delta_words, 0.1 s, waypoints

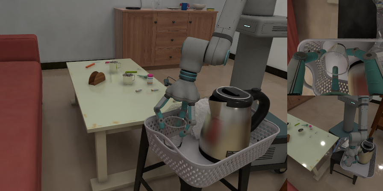R 126 443 750, -18 97 -14, 98 18 0, 71, tips 0 -43 178, 41 24 178, -39 23 178. Camera 988, 1 39 92, 100 -3 0

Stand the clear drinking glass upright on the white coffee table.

R up 10 close 14t500530487i463478481m536478480
